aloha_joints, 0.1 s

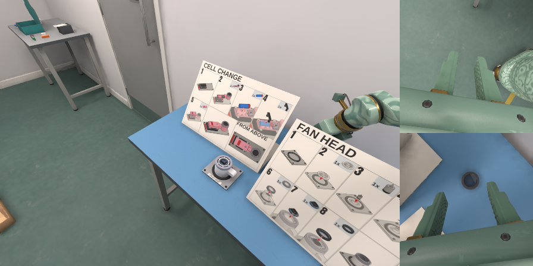R joints 106 83 -121 91 -107 50 -2, 487 -540 119, 41 0 -91, -1 -100 -1, 54. L joints 52 76 -28 96 -119 104 -59, 486 450 275, 32 -27 -91, -65 -76 0, 24. Torso joints 325. Base. Head -15 44. Camera 150 -21 585, 69 -19 -69, -26 -97 0
[0.901, 1.334, -0.487, 1.684, -2.083, 1.808, -1.024, 0.22, 1.842, 1.442, -2.106, 1.583, -1.862, 0.878, -0.037, 0.49, 0.325, 0.000, 0.000, 0.000, -0.261, 0.768]

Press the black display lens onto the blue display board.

[0.899, 1.335, -0.486, 1.684, -2.082, 1.806, -1.024, 0.22, 1.738, 1.373, -2.120, 1.506, -1.794, 0.740, -0.003, 0.49, 0.325, 0.000, 0.000, 0.000, -0.260, 0.768]
